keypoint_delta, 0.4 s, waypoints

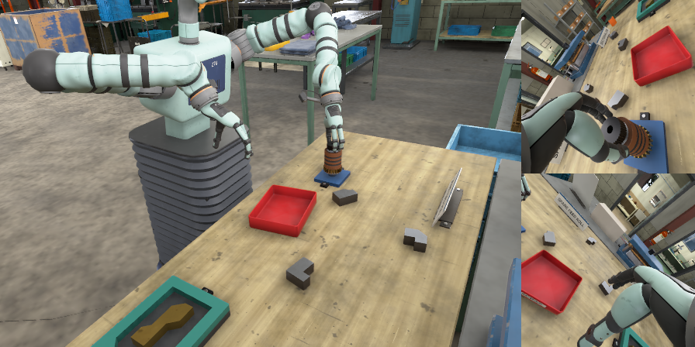R -91 367 790, 0 100 0, 83 0 -56, 81, tips 13 -10 103, 18 89 104, 3 90 105. L 187 477 1020, 0 100 1, -19 -1 98, 46, tips 13 -10 104, 18 -69 105, 3 -69 105. Base. Camera 594, -3 48 87, 100 6 0

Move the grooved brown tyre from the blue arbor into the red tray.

R501500500 L502501499552500494451499504t500500500i500500500m500500500 B500500500
